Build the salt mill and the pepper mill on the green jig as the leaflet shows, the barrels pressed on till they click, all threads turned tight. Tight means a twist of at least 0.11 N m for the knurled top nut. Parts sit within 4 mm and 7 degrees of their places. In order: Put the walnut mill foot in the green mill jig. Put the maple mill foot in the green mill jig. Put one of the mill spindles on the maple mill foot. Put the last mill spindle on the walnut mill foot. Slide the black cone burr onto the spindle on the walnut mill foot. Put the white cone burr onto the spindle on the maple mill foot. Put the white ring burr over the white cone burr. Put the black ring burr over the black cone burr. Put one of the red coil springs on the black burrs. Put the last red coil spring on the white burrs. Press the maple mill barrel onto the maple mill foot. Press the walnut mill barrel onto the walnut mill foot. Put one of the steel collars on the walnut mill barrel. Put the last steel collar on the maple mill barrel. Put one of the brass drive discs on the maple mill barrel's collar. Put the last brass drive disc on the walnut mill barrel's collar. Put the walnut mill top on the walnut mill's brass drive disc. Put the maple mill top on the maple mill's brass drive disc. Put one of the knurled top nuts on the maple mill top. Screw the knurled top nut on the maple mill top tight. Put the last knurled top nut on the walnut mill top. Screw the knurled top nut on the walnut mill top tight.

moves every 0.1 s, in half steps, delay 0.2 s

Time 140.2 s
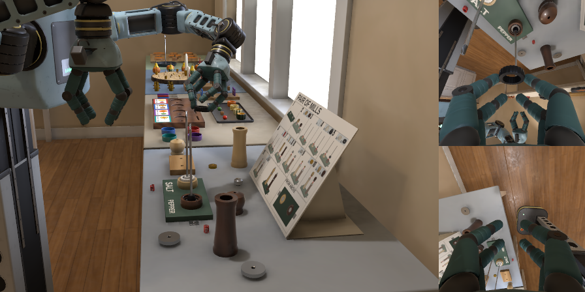C518 R448549448500600500400500504026t518478632i519521631m481521631r481479631e383519417 L487563541464572441586500449036t518526631i519474631m481485629r481515629e461517637

L476512445496514501500
L485530470
L493550489
L496564499
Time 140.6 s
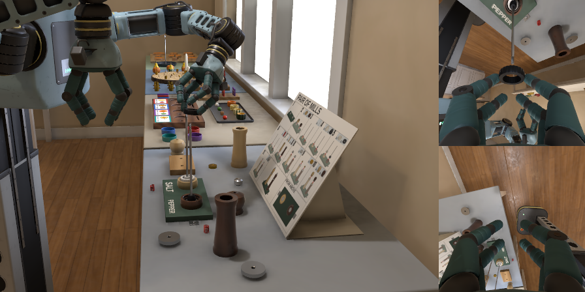C518 R448549448500600500400500504026t518478632i519521631m481521631r481479631e383519417 L482564526457571444579500439036t518526631i519474631m481485629r481515629e468518624

L497580501
L499590504
L497600503
L499604504e503544484
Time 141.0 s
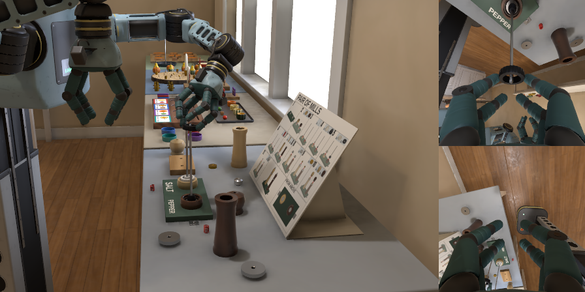C518 R448549448500600500400500504026t518478632i519521631m481521631r481479631e383519417 L482574526456571444579500438036t518526631i519474631m481485629r481515629e468522623

L497606503
L497606503
L497606503
L499604504
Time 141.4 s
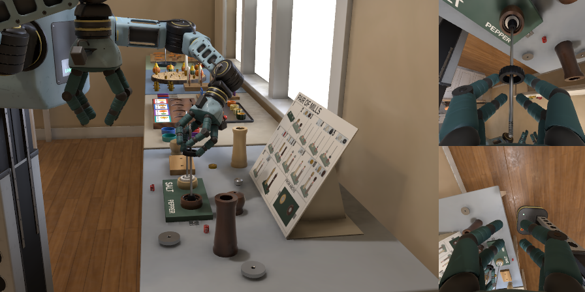C518 R448549448500600500400500504026t518478632i519521631m481521631r481479631e383519417 L482591526456570444579500438036t518526631i519474631m481485629r481515629e469529621

L499598504
L499588504
L497566501
L497544501
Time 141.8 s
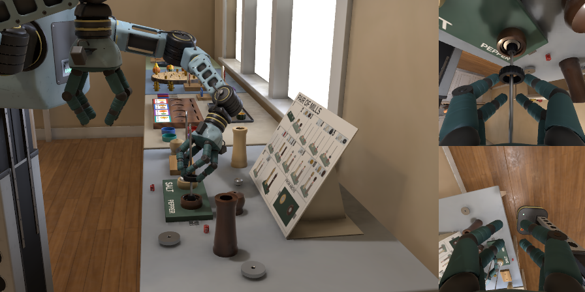C518 R448549448500600500400500504026t518478632i519521631m481521631r481479631e383519417 L482608526456570444579500438036t518526631i519474631m481485629r481515629e468538617

L497522501
Lt500494499i500511497m500498500r500502500
Lt500496499i500507498m500495501r500505501
Lt500497499
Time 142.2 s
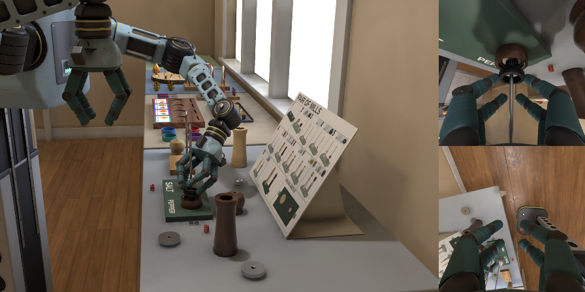C518 R448549448500600500400500504026t518478632i519521631m481521631r481479631e383519417 L482615526456570444579500438036t518526631i519474631m481485629r481515629e467543615

hold
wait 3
L498498506
hold
hold
